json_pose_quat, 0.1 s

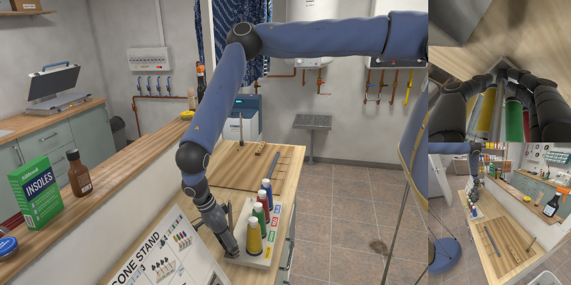R 629 84 913, -33 -15 -93, 63 -77 -10, 26, tips 0 -25 176, 15 24 178, -15 24 178. Base. Camera 376 784 1600, 35 -85 -39, -94 -35 -7
{"arm": {"position": [0.629, 0.084, 0.913], "rotation": [0.013, 0.922, 0.341, -0.182], "gripper": 0.026, "thumb": [0.000, -0.025, 0.176], "index": [0.015, 0.024, 0.178], "middle": [-0.015, 0.024, 0.178]}, "base": [0.000, 0.000, 0.000]}

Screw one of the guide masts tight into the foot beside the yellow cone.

{"arm": {"position": [0.627, 0.085, 0.914], "gripper": 0.025, "thumb": [0.000, -0.023, 0.176], "middle": [-0.015, 0.021, 0.178]}}
